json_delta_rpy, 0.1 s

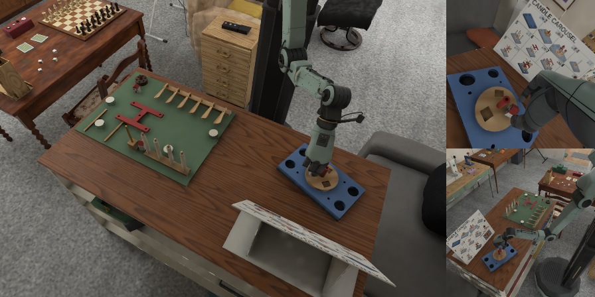R 599 313 978, -8 0 -100, 100 6 -8, 22, tips 19 28 149, 20 84 150, 8 53 89, -13 48 80. Base. Camera 1226 194 1851, -53 -20 -82, -38 92 2

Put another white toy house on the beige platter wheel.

{"arm": {"position": {"x": -1.4, "y": -16.1, "z": 5.0}, "rotation": {"roll": -0.6, "pitch": 0.1, "yaw": -0.5}, "grip": 0.20}}
